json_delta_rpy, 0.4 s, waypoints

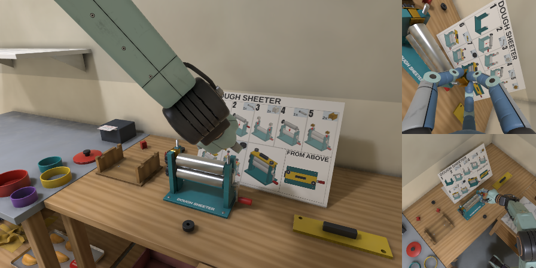R 488 -344 212, 84 -2 -54, 24 -88 41, 11, tips 0 -20 146, 2 1 145, -16 10 146. Base. Camera -35 -432 448, 89 25 -39, 26 -96 -2

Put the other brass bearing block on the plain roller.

{"arm": {"position": {"x": 13.5, "y": -19.1, "z": -10.0}, "rotation": {"roll": -0.1, "pitch": -0.3, "yaw": -5.4}, "grip": 0.00, "thumb": {"thumb_x": 0.0, "thumb_y": 7.9, "thumb_z": -3.6}, "index": {"index_x": -3.7, "index_y": -1.2, "index_z": -1.7}, "middle": {"middle_x": 9.5, "middle_y": -8.8, "middle_z": -5.3}}}
